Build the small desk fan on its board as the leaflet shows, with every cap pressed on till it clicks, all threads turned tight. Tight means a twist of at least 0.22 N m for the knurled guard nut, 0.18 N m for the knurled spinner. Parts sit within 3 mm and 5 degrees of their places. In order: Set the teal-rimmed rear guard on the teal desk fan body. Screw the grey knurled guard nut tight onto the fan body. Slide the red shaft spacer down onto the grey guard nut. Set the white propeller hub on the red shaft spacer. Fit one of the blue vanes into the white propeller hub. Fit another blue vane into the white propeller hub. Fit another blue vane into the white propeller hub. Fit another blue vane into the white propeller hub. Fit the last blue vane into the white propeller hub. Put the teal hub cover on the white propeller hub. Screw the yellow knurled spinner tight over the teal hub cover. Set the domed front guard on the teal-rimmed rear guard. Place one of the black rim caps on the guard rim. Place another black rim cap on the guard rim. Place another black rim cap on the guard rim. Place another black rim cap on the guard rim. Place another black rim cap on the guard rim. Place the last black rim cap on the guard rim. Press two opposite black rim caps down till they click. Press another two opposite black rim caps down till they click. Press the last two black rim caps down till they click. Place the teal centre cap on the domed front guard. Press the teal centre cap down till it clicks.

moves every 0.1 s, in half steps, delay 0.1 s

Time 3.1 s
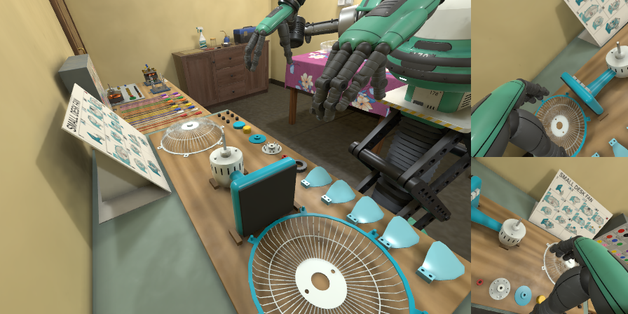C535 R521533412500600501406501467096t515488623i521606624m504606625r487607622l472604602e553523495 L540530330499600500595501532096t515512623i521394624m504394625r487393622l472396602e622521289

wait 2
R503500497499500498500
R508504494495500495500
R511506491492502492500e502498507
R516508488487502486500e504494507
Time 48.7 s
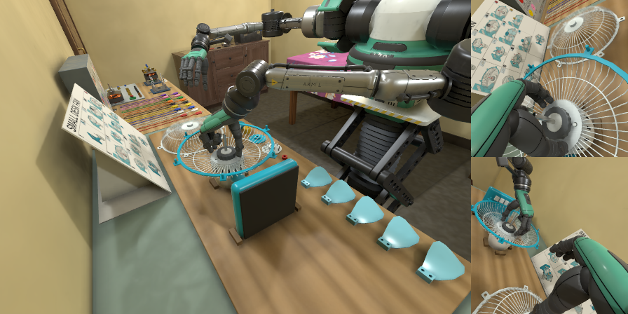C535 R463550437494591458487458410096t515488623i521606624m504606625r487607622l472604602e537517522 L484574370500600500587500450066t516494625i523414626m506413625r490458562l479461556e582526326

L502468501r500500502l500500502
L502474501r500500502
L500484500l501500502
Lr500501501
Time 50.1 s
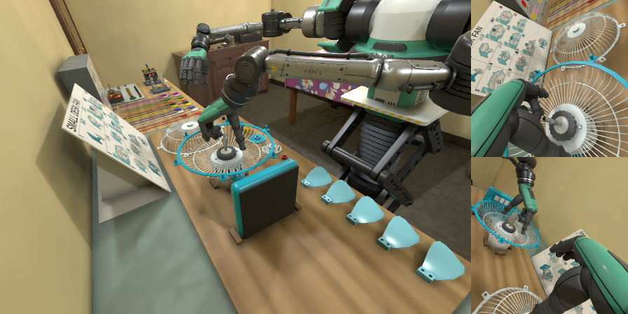C535 R463550437494591458487458410096t515488623i521606624m504606625r487607622l472604602e537517522 L484568370500600500587500450070t515510624i517396624m505455584r490460566l479461560e582524326

Lt500501500m501500496
L500494500t500498501i500503501
L500470500500498500500t500492501i500508501
L506444501500494500500t500488501i500512501
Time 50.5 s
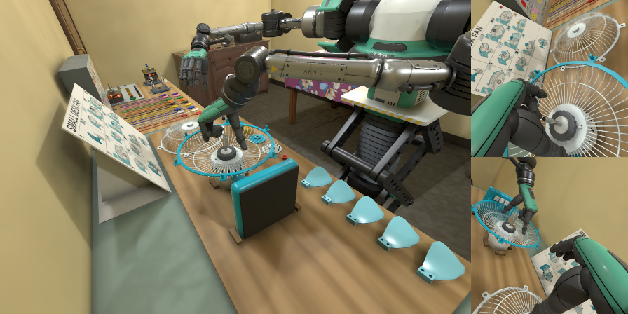C535 R463550437494591458487458410096t515488623i521606624m504606625r487607622l472604602e537517522 L484568370500600500587500450071t515512623i515396624m506456576r490460566l479461560e582524326

L537438511503474499500t499488500i499510500e521464470
L571454522508454497500t500490497i500505498e542464449
L596482532511444496500t500490490i500507490e552476445
L607506535512444497500t501488483i501511483e552490451
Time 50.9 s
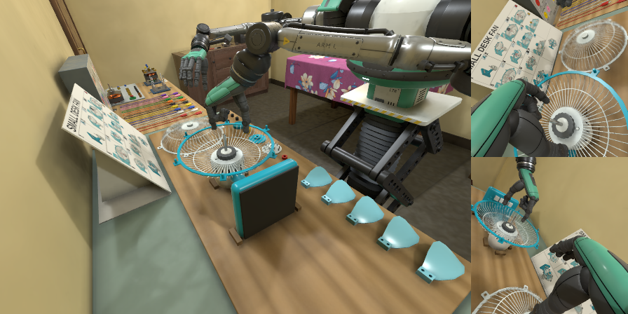C535 R463550437494591458487458410096t515488623i521606624m504606625r487607622l472604602e537517522 L488558372501600501592500461051t515498624i515410626m506456575r490460566l479461560e586518320

L612520539512446497500i501510484
L612532539512446499500t500490491i501509491
L606542538510444498500t501489497i501510497
L600554536512442499500t500493498i501506498m500501498r500500499l500500499
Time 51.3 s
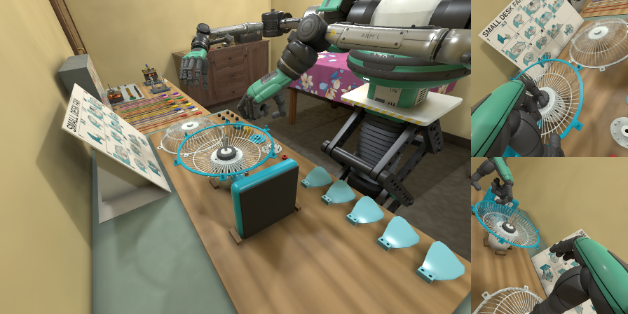C535 R464550437494591458487458410096t515488623i521606624m504606625r487607622l472604602e537517522 L510559379499599511600501499031t516485608i516423609m506456575r490460566l479461560e596517312

L581574534511442501500t500501500i500501500m500500499r500500501e494542508
L558594527510446502500t500501500i500501501e484554521
L528610520505464503500t500500501i500502501m500500501r500500501e482558525
L507614514t500497500e490556522
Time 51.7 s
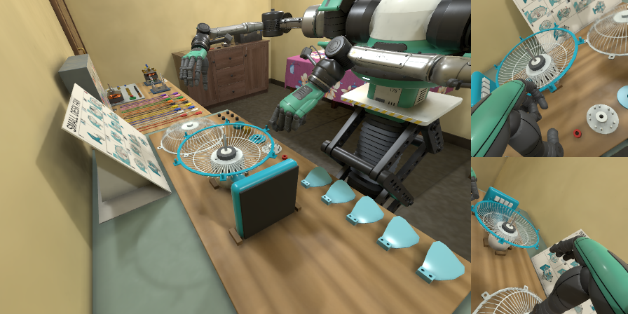C535 R464550437494591458487458410096t515488623i521606624m504606625r487607622l472604602e537516522 L528572387492598517592500539021t516478606i517429607m506456574r490460566l479461559e596526313

L498594508t500493498i501507497m500500499r500500499e494544517
L499566506t501485495i502514494m500500497r500500497l500500498e499530513
L501534503t501500500i500501500m500500501r500500499l500500501
L499510502t500504502i499494503m500500502r500500501l500500501
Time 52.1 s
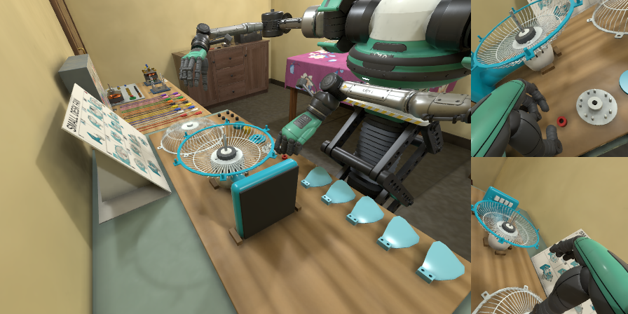C535 R463550437494591458487458410096t515488623i521606624m504606625r487607622l472604602e537517522 L530593389490598518587500549013t517473605i518435606m506456574r490460566l479461559e594535316

Lm500500502
hold
L500500500t500501500
L499502502
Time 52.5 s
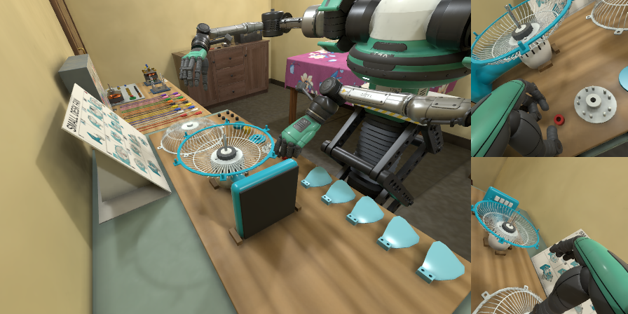C535 R463550437494591458487458410096t515488623i521606624m504606625r487607622l472604602e537516522 L530595389490598518587500549015t517474607i517432608m506457575r490460566l479461560e594536317

L497506505
L497508507
L497510507
L497510505
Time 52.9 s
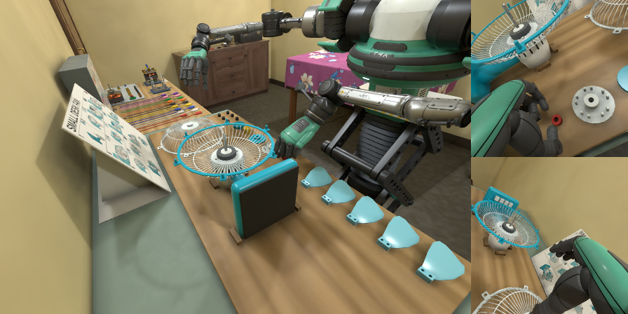C535 R463550437494591458487458410096t515488623i521606624m504606625r487607622l472604602e537516522 L529597390490598518587500549016t517474606i517432608m506457575r490460566l479461560e593536318

L498510504
L499510502
L499510502
L499512502
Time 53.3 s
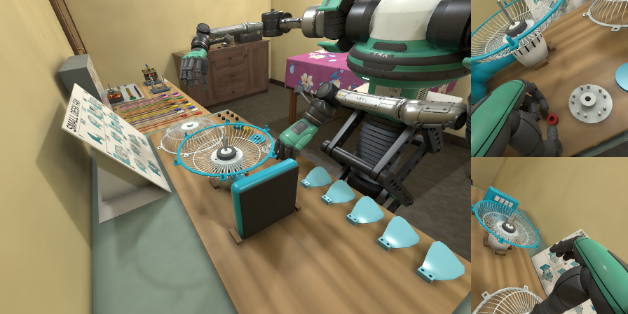C535 R463550437494591458487458410096t515488623i521606624m504606625r487607622l472604602e537516522 L529599391490598518587500549016t517474606i517432608m506457575r490460566l479461560e593538319

L499512502
L499512502
L501510503
L501510503
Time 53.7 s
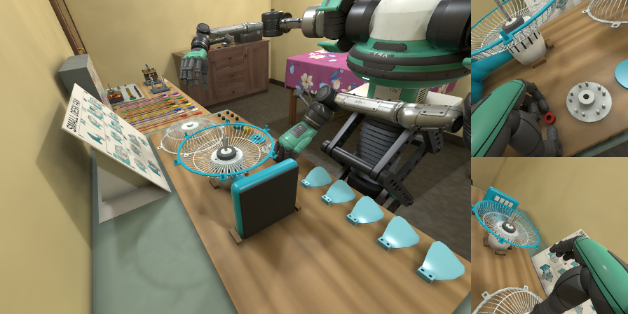C535 R463550437494591458487458410096t515488623i521606624m504606625r487607622l472604602e537516522 L528601391490598518587500549016t517474606i517432608m506457575r490460566l479461560e593539319

L500500500
hold
hold
Li500499500
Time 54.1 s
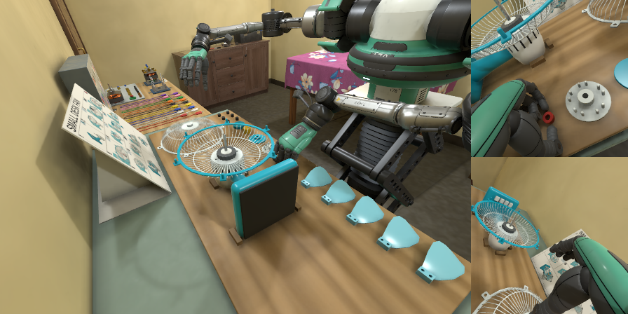C535 R463550437494591458487458410096t515488623i521606624m504606625r487607622l472604602e537516522 L528602392490598518587500549016t517475606i517432608m506457575r490460566l479461560e593540320

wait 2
Lt501498500i500502500
Lt500495500i500505500
L502502501
Li500505500
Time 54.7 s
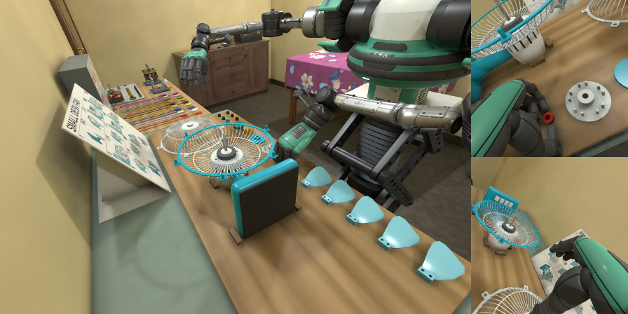C535 R463550437494591458487458410096t515488623i521606624m504606625r487607622l472604602e537516522 L528602392490598518587500549012t517472606i517434608m506457574r490460566l479461560e593540320

Lt500498500i500505500
Li501505500
Lt501497500i501505500
Li500503500
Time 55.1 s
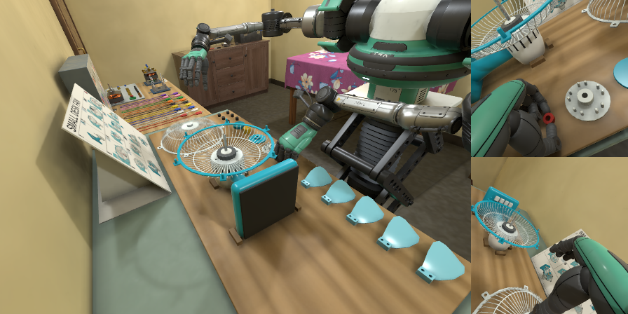C535 R463550437494591458487458410096t515488623i521606624m504606625r487607622l472604602e537516522 L529602392490598518587500549008t517470606i518439608m506457574r490460566l479461560e593540320

Lt500499499i500502499m500500499r500500499
L500502500t500497498i500504497m500500497r500500497l500500498
Lt500495498i501505497l501500497
Lm500500497r500500497
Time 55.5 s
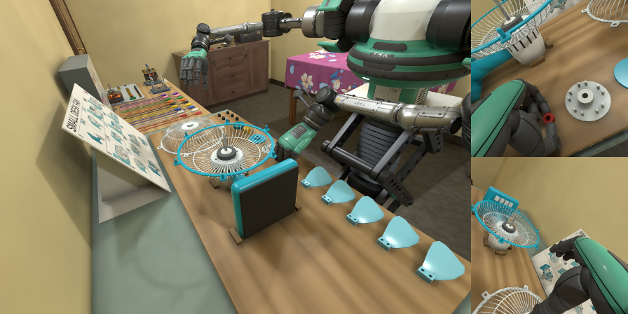C535 R463550437494591458487458410096t515488623i521606624m504606625r487607622l472604602e537516522 L528602392490598518587500549006t518469606i518440607m506457572r490460564l478461558e593540320

L501496498t500495498i501507497m500500497r500500497l501499497
L502474496m500500497r500500497
L503446493503498499500t500496498i501506497m500500497r500500497l500500498
L504412491t500498499i501504498m500500497r500500497l500500498e502460481
